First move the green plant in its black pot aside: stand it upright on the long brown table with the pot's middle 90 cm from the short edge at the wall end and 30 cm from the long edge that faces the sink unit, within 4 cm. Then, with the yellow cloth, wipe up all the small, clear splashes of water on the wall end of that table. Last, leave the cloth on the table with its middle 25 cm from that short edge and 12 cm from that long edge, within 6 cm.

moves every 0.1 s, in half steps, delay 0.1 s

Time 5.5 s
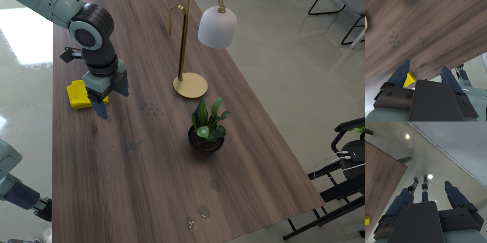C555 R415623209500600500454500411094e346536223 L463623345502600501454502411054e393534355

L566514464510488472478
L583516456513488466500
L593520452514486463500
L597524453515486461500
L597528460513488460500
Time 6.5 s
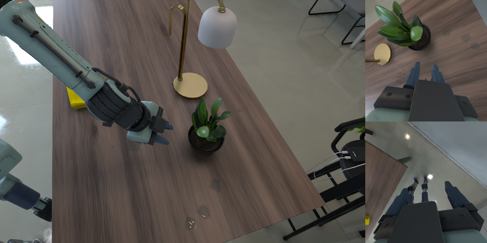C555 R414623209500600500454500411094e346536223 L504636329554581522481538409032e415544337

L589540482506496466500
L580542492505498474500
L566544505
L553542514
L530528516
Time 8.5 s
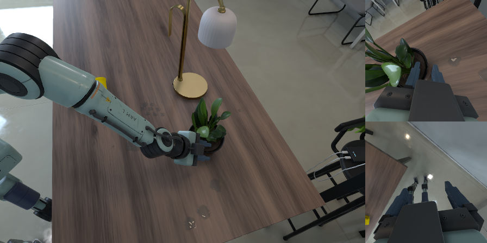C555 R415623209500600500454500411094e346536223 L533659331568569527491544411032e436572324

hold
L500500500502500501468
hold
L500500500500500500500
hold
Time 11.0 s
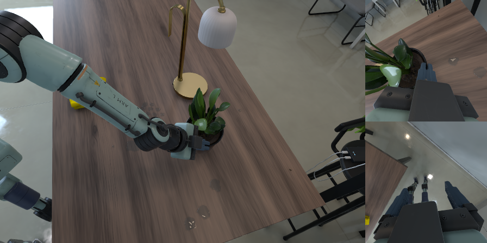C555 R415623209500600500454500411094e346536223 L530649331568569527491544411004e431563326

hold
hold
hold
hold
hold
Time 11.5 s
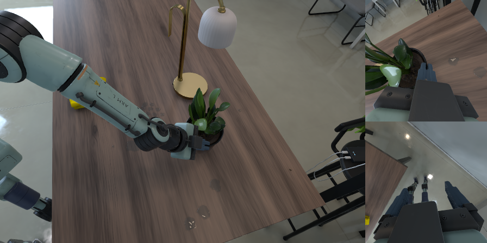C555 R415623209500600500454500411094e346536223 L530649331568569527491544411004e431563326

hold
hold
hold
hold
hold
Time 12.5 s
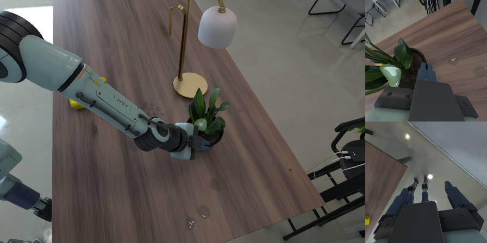C555 R415623209500600500454500411094e346536223 L530649331568569527491544411004e431563326

hold
hold
hold
hold
hold
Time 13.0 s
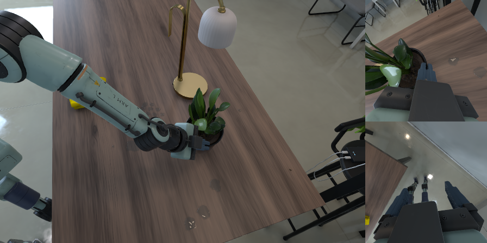C555 R415623209500600500454500411094e346536223 L530649331568569527491544411004e431563326

hold
hold
hold
hold
hold
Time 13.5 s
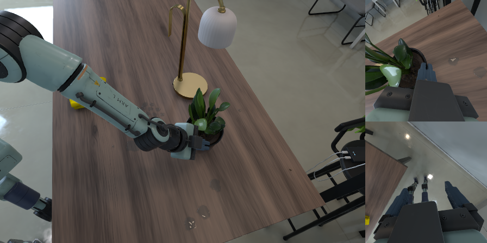C555 R415623209500600500454500411094e346536223 L530649331568569527491544411004e431563326

hold
hold
hold
hold
hold
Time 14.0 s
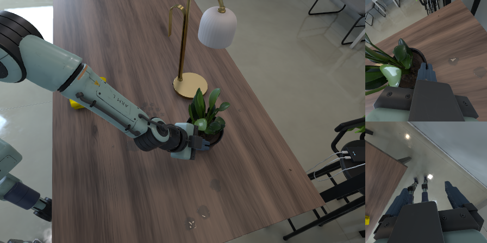C555 R415623209500600500454500411094e346536223 L530649331568569527491544411004e431563326

hold
hold
hold
hold
hold
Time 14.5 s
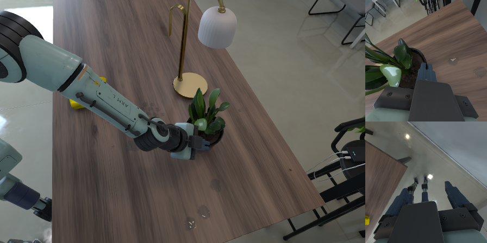C555 R415623209500600500454500411094e346536223 L530649331568569527491544411004e431563326

hold
hold
hold
hold
hold
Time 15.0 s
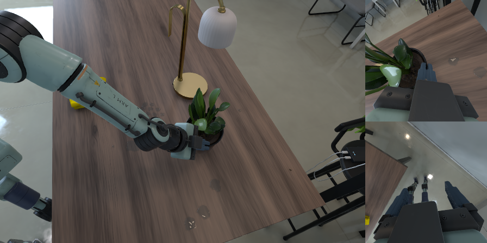C555 R415623209500600500454500411094e346536223 L530649331568569527491544411004e431563326

hold
hold
hold
hold
hold
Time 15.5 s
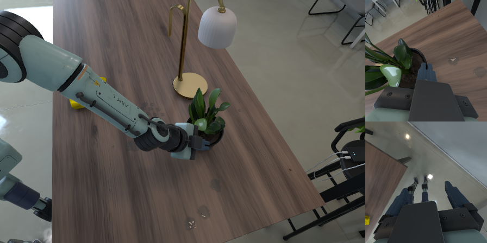C555 R415623209500600500454500411094e346536223 L530649331568569527491544411004e431563326

hold
hold
hold
hold
hold
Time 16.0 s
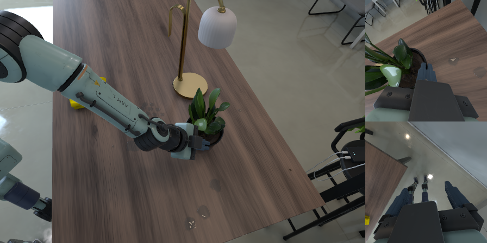C555 R415623209500600500454500411094e346536223 L530649331568569527491544411004e431563326

hold
hold
hold
hold
hold
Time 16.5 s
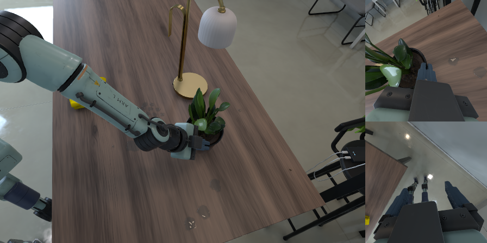C555 R415623209500600500454500411094e346536223 L530649331568569527491544411004e431563326

hold
hold
hold
hold
hold
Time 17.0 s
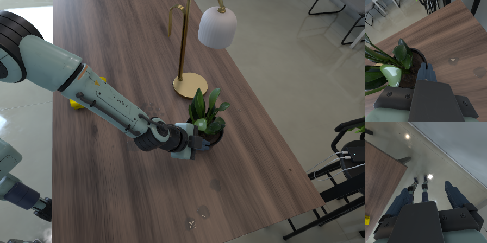C555 R415623209500600500454500411094e346537223 L530649331568569527491544411004e431563326

hold
hold
hold
hold
hold
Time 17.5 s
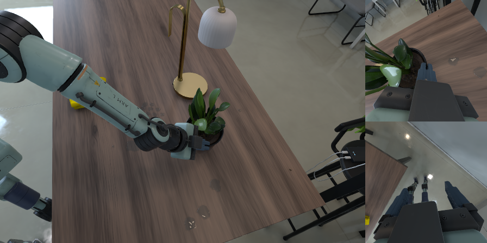C555 R415623209500600500454500411094e346537223 L530649331568569527491544411004e431563326

hold
hold
hold
hold
hold
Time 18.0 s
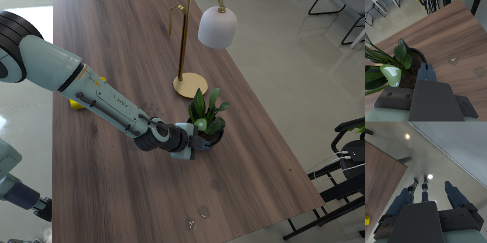C555 R415623209500600500454500411094e346536223 L530649331568569527491544411004e431563326

hold
hold
hold
hold
hold
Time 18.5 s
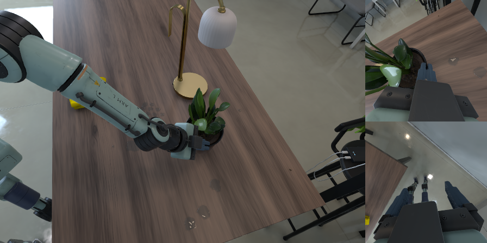C555 R415623209500600500454500411094e346536223 L530649331568569527491544411004e431563326

hold
hold
hold
hold
hold
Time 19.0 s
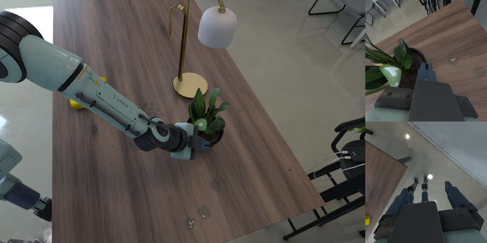C555 R415623209500600500454500411094e346536223 L530649331568569527491544411004e431563326

hold
hold
hold
hold
hold
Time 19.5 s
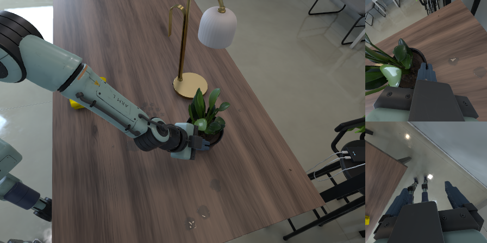C555 R415623209500600500454500411094e346537223 L530649331568569527491544411004e431563326

hold
hold
hold
hold
hold
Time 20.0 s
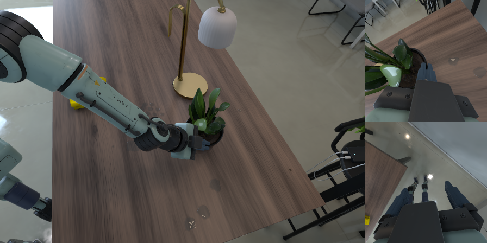C555 R415623209500600500454500411094e346536223 L530649331568569527491544411004e431563326

hold
hold
hold
hold
hold
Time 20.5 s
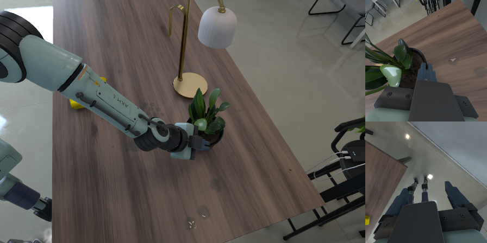C555 R415623209500600500454500411094e346536223 L530649331568569527491544411004e431563326

hold
hold
hold
hold
hold
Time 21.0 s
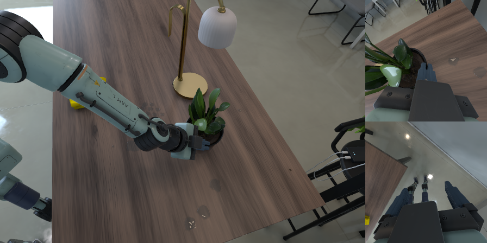C555 R415623209500600500454500411094e346536223 L530649331568569527491544411004e431563326

hold
hold
hold
hold
hold
